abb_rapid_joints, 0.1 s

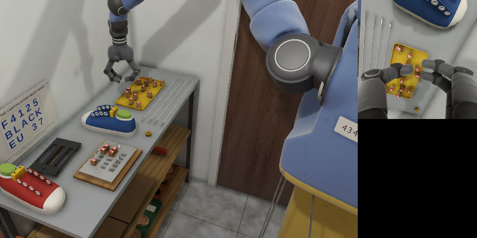R joints 43 134 -93 100 -45 25 124, 19 -973 950, 2 1 -100, 51 -86 0, 15, tips 0 -19 158, 15 18 161, -15 18 160. Torso joints 688. Base. Camera 856 -39 1670, -64 -47 -60, -61 80 2
MoveAbsJ [42.7,134.4,-92.6,100.0,-44.7,24.7,124.3], vmax, fine, tool0;
g_MoveTo 15.0;
Set_thumb [0.0,-19.4,158.1];
Set_index [15.2,18.3,160.6];
Set_middle [-15.2,18.1,159.9];
Set_torso [687.7];
Set_base [0.0,0.0,0.0];

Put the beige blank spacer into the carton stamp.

MoveAbsJ [45.2,134.0,-96.6,94.7,-45.4,26.3,129.4], vmax, fine, tool0;
g_MoveTo 15.4;
Set_thumb [0.0,-19.3,158.1];
Set_index [15.2,17.8,160.6];
Set_middle [-15.2,18.2,159.8];
Set_base [0.1,0.0,0.0];
